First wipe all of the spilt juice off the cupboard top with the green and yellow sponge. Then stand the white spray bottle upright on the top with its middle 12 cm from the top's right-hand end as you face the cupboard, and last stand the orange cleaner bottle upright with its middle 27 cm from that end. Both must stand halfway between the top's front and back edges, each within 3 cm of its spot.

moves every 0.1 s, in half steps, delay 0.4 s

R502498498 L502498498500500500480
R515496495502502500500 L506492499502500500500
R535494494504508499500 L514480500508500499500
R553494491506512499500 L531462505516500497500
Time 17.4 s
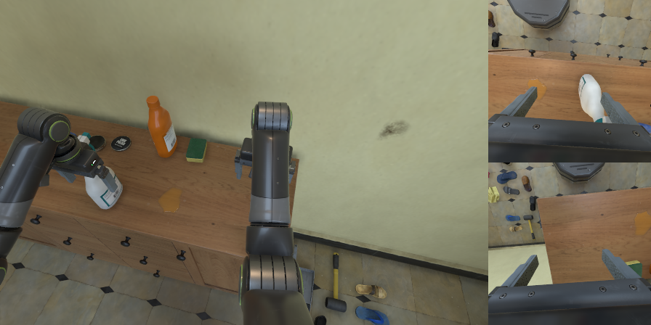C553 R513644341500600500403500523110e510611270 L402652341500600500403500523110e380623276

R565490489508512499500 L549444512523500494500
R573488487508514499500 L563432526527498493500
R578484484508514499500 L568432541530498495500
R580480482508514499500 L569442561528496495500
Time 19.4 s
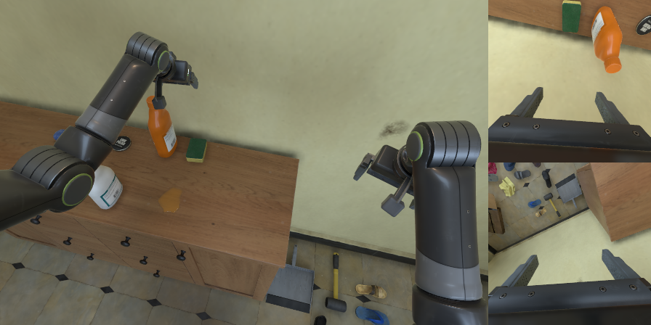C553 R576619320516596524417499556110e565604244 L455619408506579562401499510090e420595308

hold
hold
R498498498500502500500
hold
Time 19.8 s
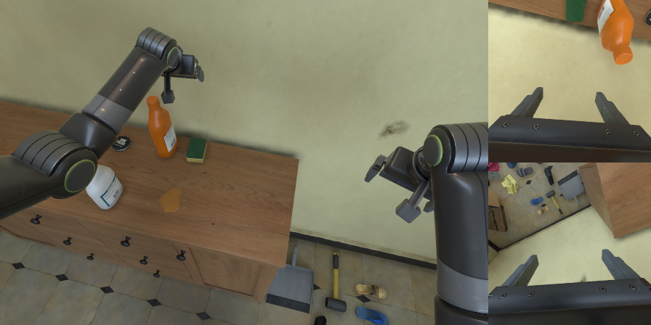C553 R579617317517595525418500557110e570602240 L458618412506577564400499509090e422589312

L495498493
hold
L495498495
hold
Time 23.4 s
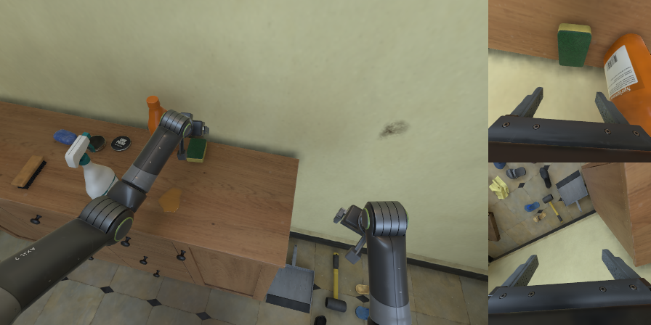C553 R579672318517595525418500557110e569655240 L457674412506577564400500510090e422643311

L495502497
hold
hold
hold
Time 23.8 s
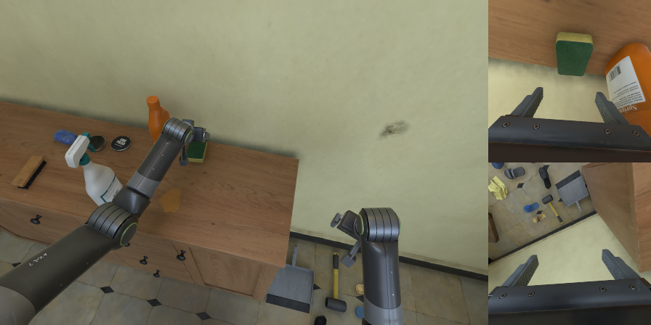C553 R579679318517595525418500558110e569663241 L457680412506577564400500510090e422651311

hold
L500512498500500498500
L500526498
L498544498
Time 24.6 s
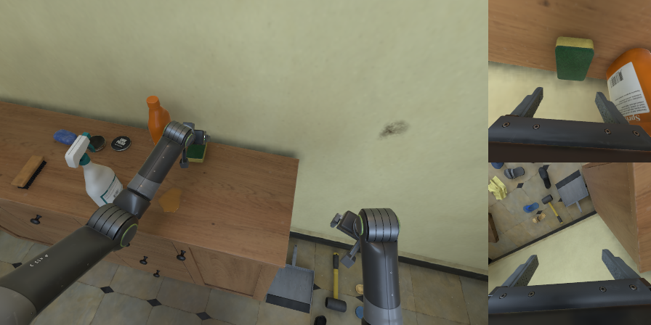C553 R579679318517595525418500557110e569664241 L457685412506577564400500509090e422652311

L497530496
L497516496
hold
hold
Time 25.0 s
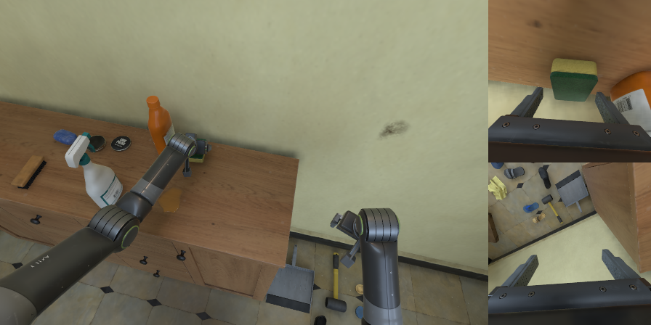C553 R579679318517595525418500557110e569664241 L458698412506577564400500510090e422653310

hold
hold
L495498497500502500460
L495498497500502500460
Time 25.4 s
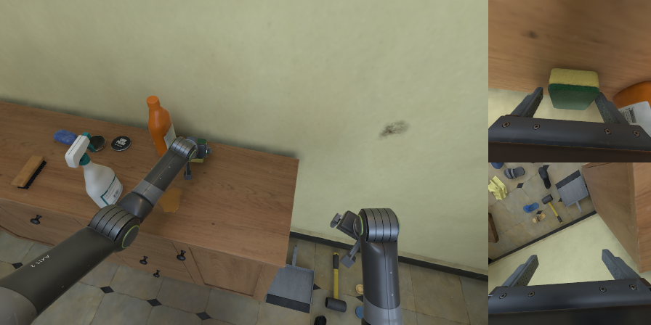C553 R579679318517595525418500557110e569664241 L458701412506577564400500509090e423653310

L495498497500500500460
hold
L497496496502500498460
hold
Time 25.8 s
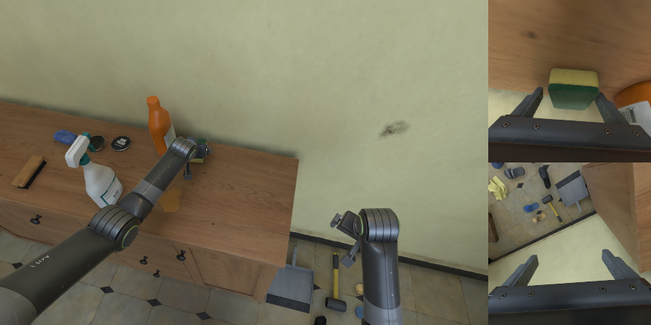C553 R579679318517595525418500557110e569664241 L457701412507577564401500510090e423653310

L497498496500500500500
hold
hold
hold
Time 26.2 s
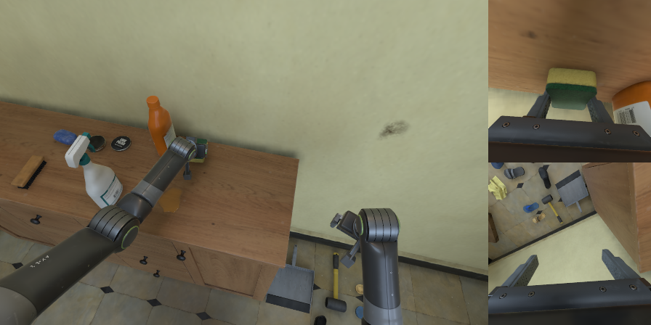C553 R579679318517595525418500557110e569664241 L457701412507576564401501510052e422653310

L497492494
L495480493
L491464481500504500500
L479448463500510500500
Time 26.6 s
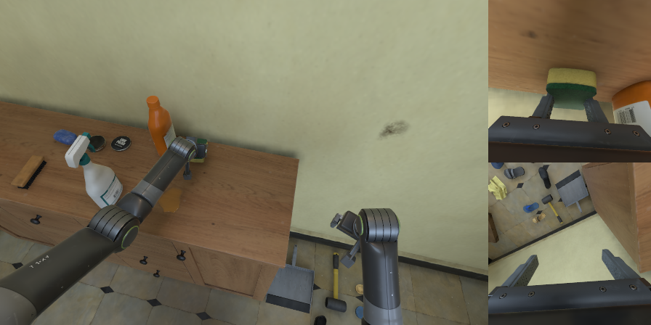C553 R579679318517595525418500557110e569664241 L457701412507577564401501510048e422653310

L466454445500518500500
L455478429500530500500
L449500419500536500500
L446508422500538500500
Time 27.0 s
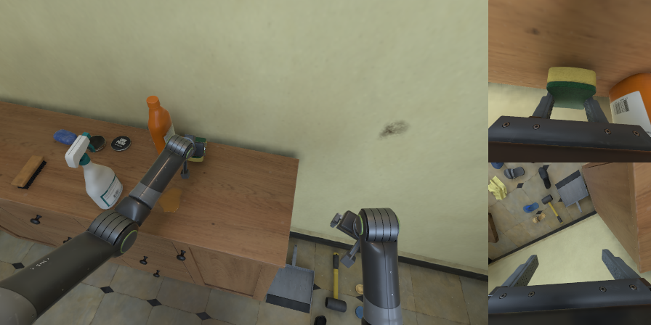C553 R579679318517595525418500557110e569664241 L456696409508577564401500513050e421656308

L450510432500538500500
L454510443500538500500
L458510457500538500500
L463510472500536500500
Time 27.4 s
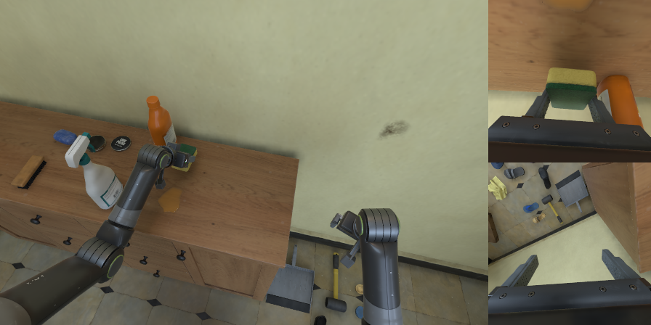C553 R579679317517595525418500557110e569664241 L447692394522577560406500534062e410671297

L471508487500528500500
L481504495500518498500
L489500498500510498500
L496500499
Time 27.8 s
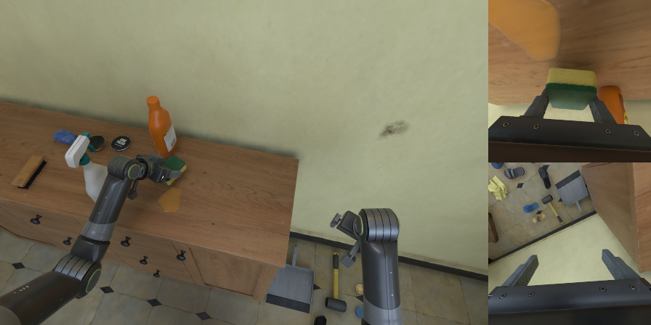C553 R579679318517595525418500557110e569664241 L437694383538576552419500559064e395679290

hold
hold
hold
hold
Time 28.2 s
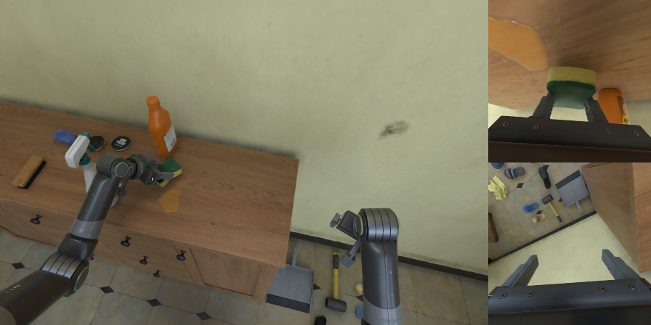C553 R579679318517595525418500557110e569664241 L434695382545576547427500569048e388678290

hold
L500498500
hold
hold
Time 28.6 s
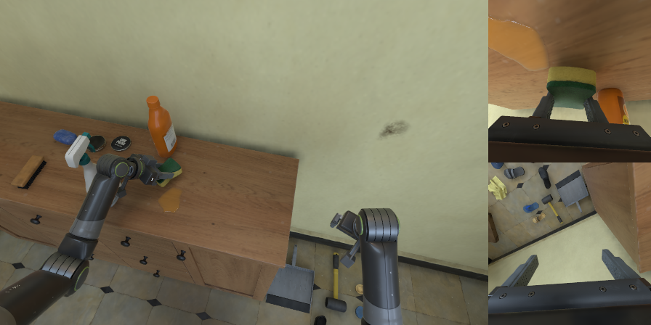C553 R579679318517595525418500557110e569664241 L434695382545576547427500569047e388678291

hold
L499510492
L500522488500500502500
L499530482
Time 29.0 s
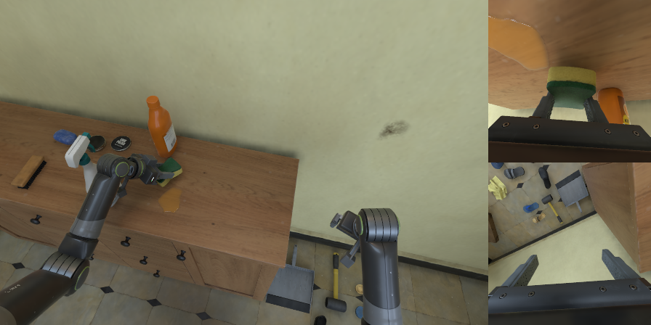C553 R579679318517595525418500557110e569664241 L434695382545576547427500569047e388678291

L498532476
L497522462
L497508450500498500500
L496506444
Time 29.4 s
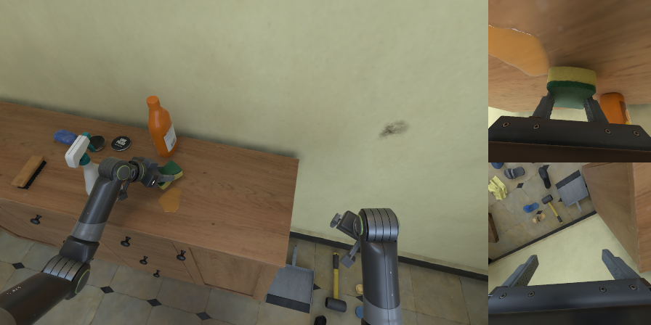C553 R579679318517595525418500557110e569664241 L435698381544577547427500569047e388679289

L496504444
L498504441
L498504441
L496504444
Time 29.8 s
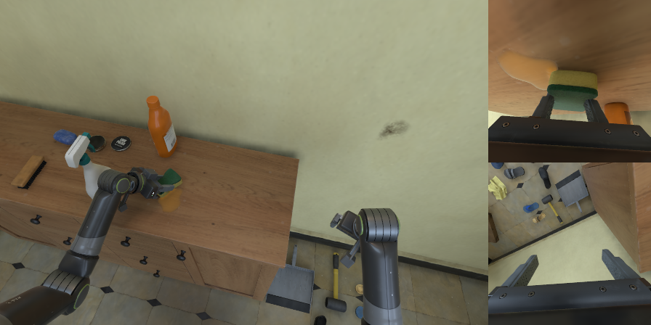C553 R579679318517595525418500557110e569664241 L435702372543576548427499568048e389683281

L496504444
L496504442
L500504443
L512504449
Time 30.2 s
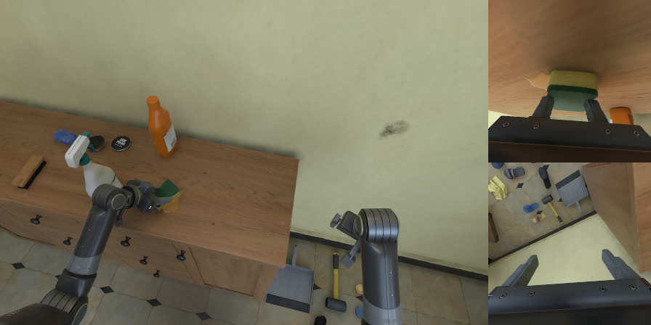C553 R579679318517595525418500557110e569664241 L435702360543576548427499568048e389688271

L526504461
L539502479
L546502496
L538504520
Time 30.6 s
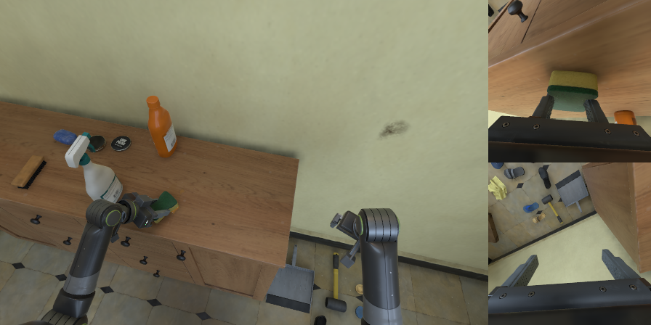C553 R579679318517595525418500557110e569664241 L435702349543576548427499568048e391692261

L523502541
L509502551
L501502555
L499502555
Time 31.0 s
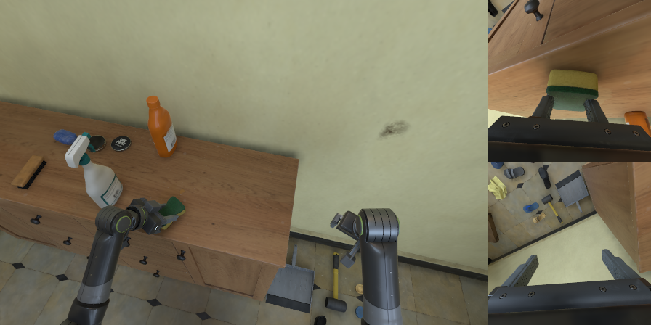C553 R579679317517595525418500557110e569664241 L443702346543576548426499568048e402692256

L499502555
L499502555
L497502555
L498502557
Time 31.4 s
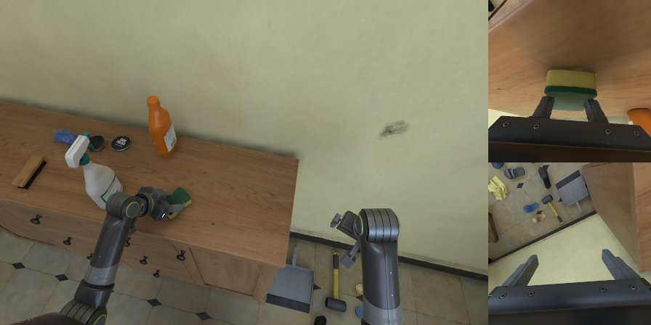C553 R579679317517595525418500558110e569664241 L445702357544577547427500568048e402690266

L498500557
L498492557
L500480557
L512466555
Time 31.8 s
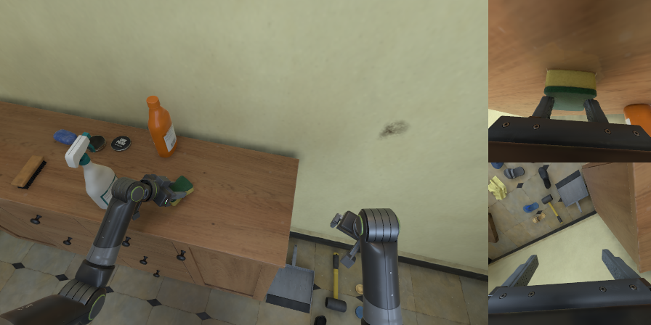C553 R579679318517595525418500557110e569664241 L446702369544577547427500568048e400686276

L521460553
L533482547
L537508538
L524522520
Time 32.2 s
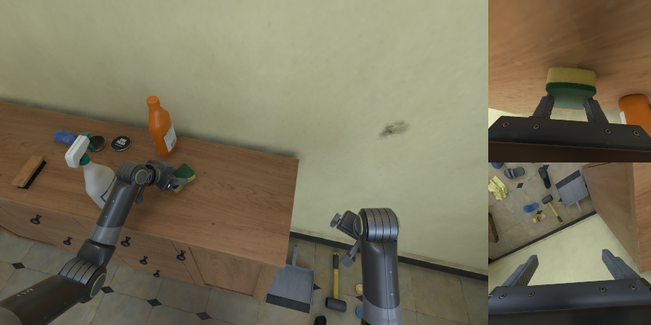C553 R579679318517595525418500557110e569664241 L446700381543577547427500568047e399680288

L507524507
L498516498
hold
hold
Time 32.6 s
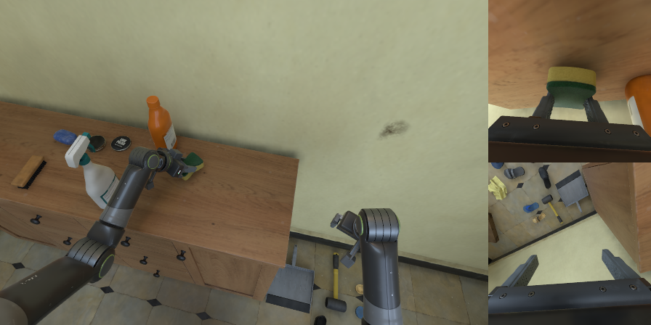C553 R579679318517595525418500557110e569664241 L454698391543577547427500568047e404672298

hold
L498502498500500500540
L498500498500500500540
L498500498500500500540
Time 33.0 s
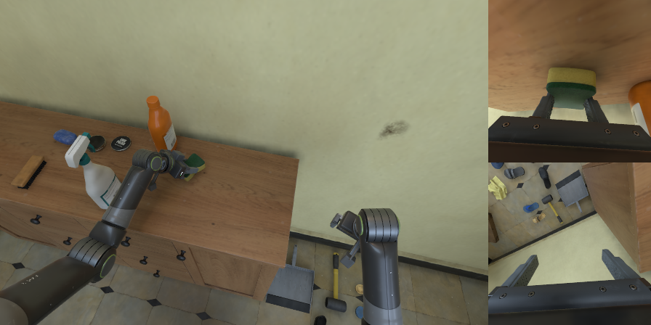C553 R579679317517595525418500557110e569664241 L454701392543577547427499568047e405672298

L498500498500500500540
L500498498500500498536
hold
hold
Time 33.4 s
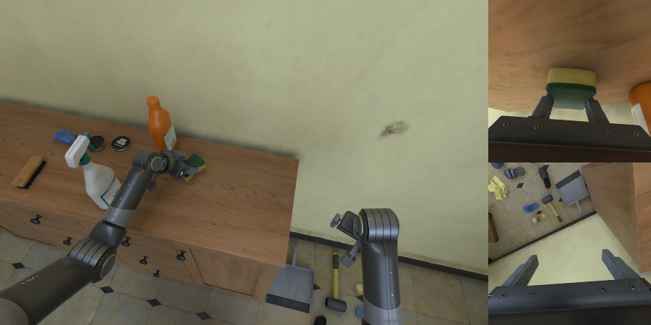C553 R579679318517595525418500557110e569664241 L454701392543577547427499568057e405672298

hold
L496496499
L495486497
L492474491
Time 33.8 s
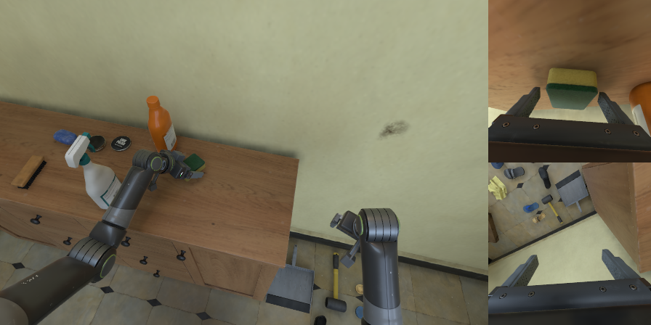C553 R579679318517595525418500557110e569664241 L454701392544576547427500568100e405672298

L487452486
L482434477
L471430460
L461440442500498498500
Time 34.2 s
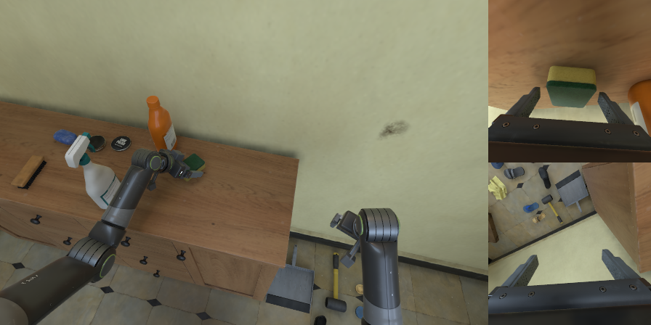C553 R579679318517595525418500557110e569664241 L454699391544576547427500568100e405672298

L454460425500496498500
L451480415502496498500
L448490412502494498500
L450492411
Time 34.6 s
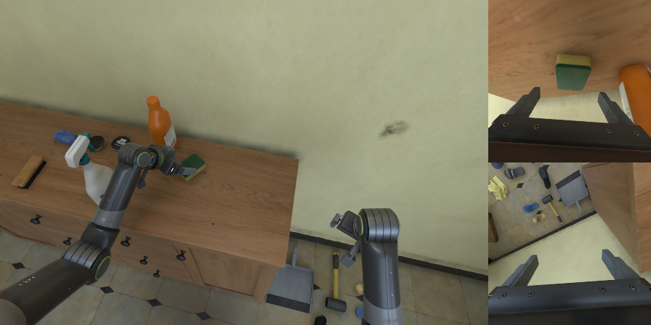C553 R579679318517595525418500557110e569664241 L449686385544576548426500568100e401673297

L450492413500496500500
L447492416502494498500
L443494417502492498500
L439494417504490497500
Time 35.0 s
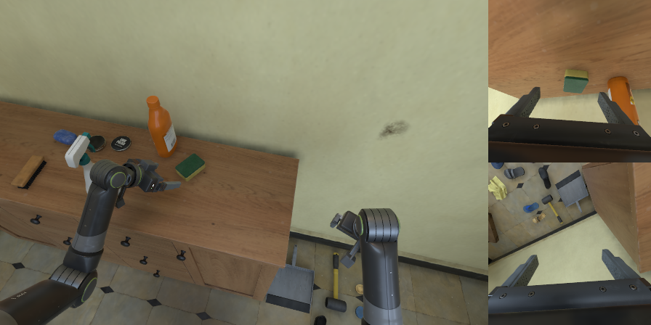C553 R579679317517595525418500557110e569664241 L438681366543575550424500564100e393682285

L432494426505486495500
L424496436507482495500
L412496450509476494500
L405494466513472492500
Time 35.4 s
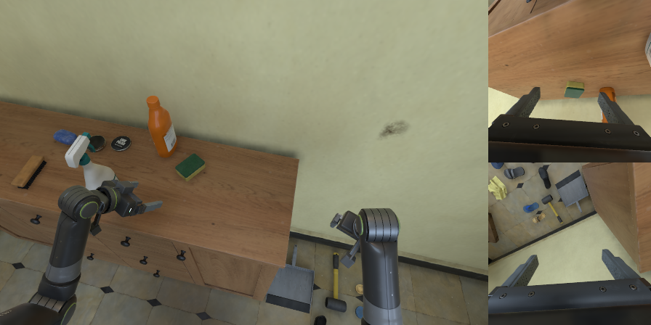C553 R579679318517595525418500557110e569664241 L427679348541574554420500560100e382687271

L402492483515472491500
L404492498515472493500
L415492515513472496500
L428492527513474496500
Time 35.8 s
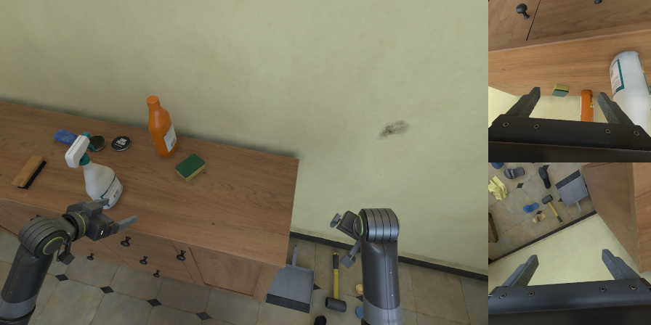C553 R579679318517595525418500557110e569664241 L409678335534568565412500547100e360686254

L450494527510482498500
L471496519506490499500
L485498509504494499500
hold
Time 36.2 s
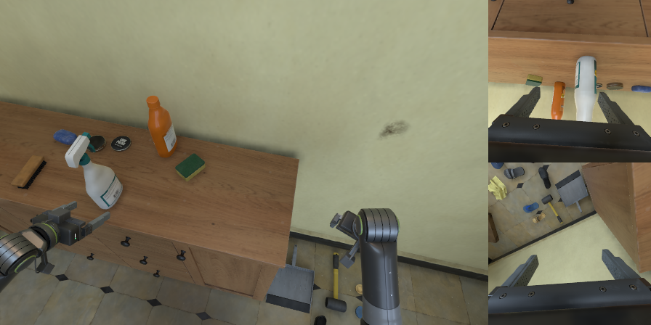C553 R578679317517595525418500557110e569664241 L390677336522559577404500527100e334671242

L500498498
hold
hold
hold
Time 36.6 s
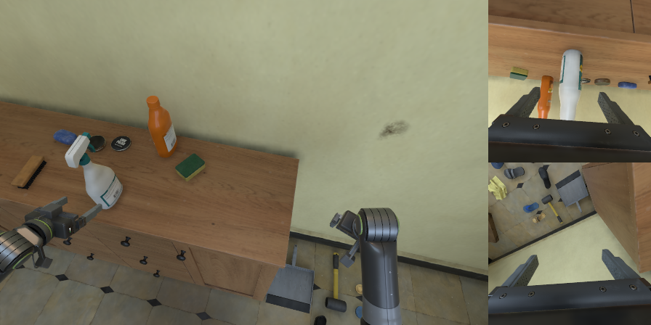C553 R579679318517595525418500557110e569664241 L384676340517556581402501520100e329666241

L501502508
L504506522502502502500
L509512543504504501500
L513516561506506499500
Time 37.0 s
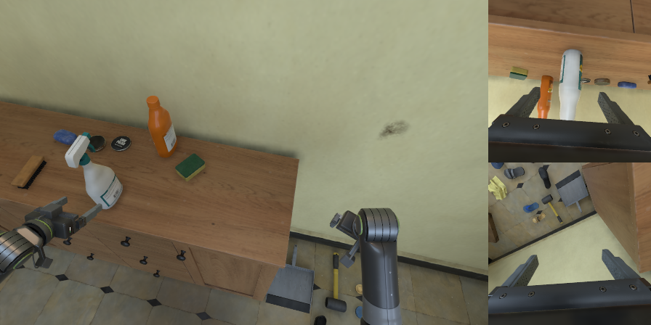C553 R579679318517595525418500557110e569664241 L384676340517556581402501520100e330666241

L513516565506506497500
L513514563506504499500
L512510555506502499500
L512506547504502499500
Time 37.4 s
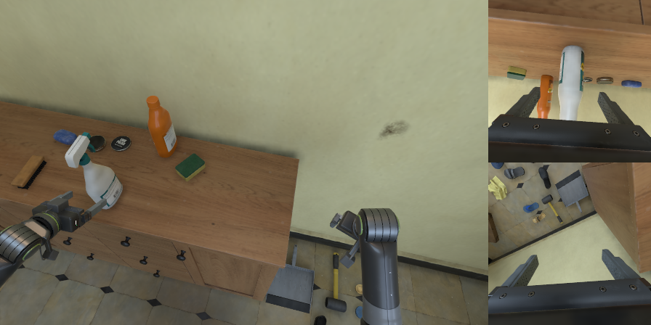C553 R579679318517595525418500557110e569664241 L386678347518554582402500522100e334670244

L510502535
L506500523
L502500510
hold
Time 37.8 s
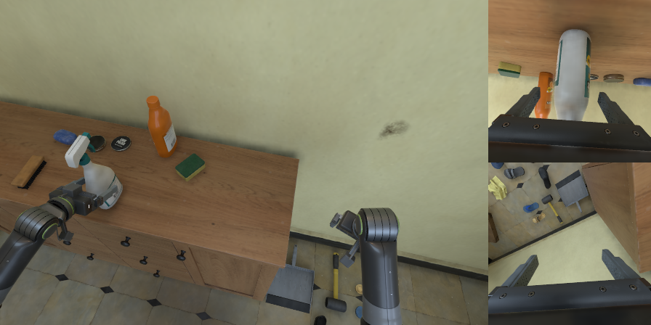C553 R579679318517595525418500557110e569664241 L388682361521551584403500525100e343676253

L500498498
hold
L500498498500500500460
L498498498500500500460
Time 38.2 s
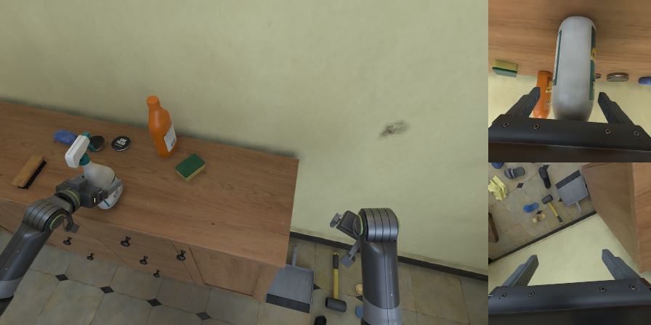C553 R579679318517595525418500557110e569664241 L390682366522551584403500525100e347678257

L498498498500500500460
hold
hold
L500498498500500500460
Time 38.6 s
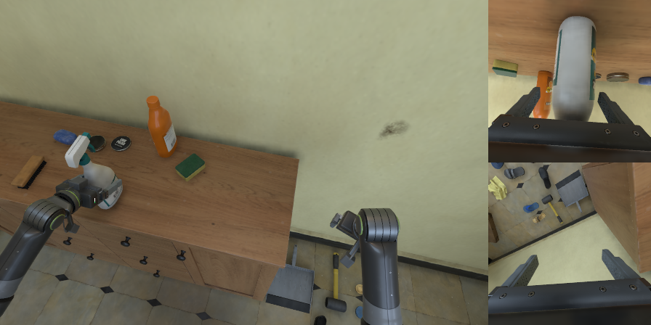C553 R579679318517595525418500557110e569664241 L390682366521551584403500525100e347678258

L500498498500500500460
L500498498502500500460
L502498498502500500460
L502498498500500500490
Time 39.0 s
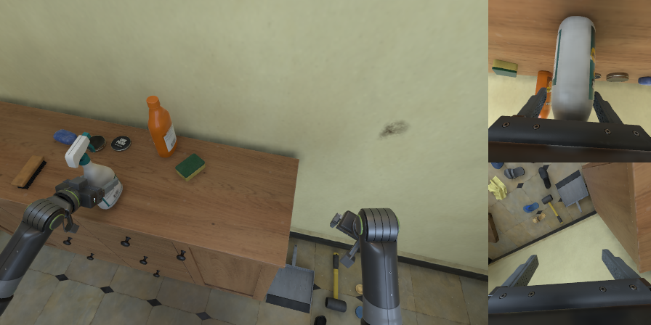C553 R579679318517595525418500557110e569664241 L389682366521551584403500525070e347678258

L500498498500500500490
L502490498500500498490
L501480496
L505460493502500500500
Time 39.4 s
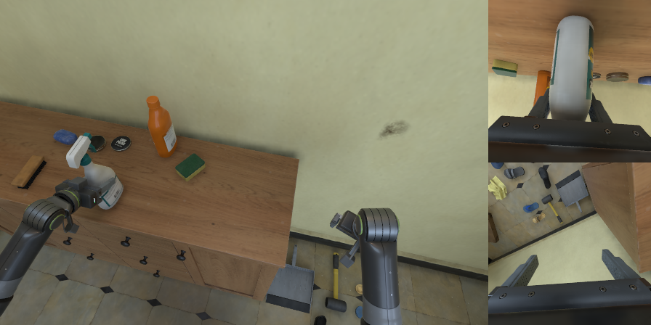C553 R579679318517595525418500557110e569664241 L389682366521550584403499525056e347678257

L507448491
L505452491
L503466493
L502482498
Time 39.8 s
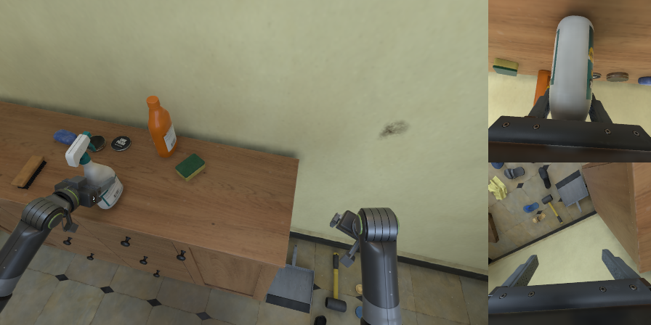C553 R579679318517595525418500557110e569664241 L390680366522551583403500525056e346677258

hold
hold
hold
hold
